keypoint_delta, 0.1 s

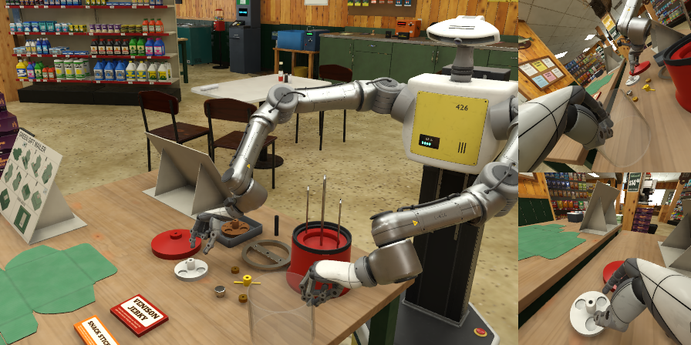R -184 715 1177, -34 85 -41, -77 0 63, 22, tips 14 25 134, 16 78 136, 7 47 80, -11 44 71. L 126 659 848, -34 93 12, 88 36 -31, 0, tips 17 -43 133, 26 -58 135, 7 -56 135, -11 -47 60. Base. Camera 794, 0 37 93, 100 0 0

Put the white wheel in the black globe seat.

R496499497500499500500499500t500500500i500499500m500500500r500500500 L501499500498500500498500500t497462479i495522488m498524482r500501500
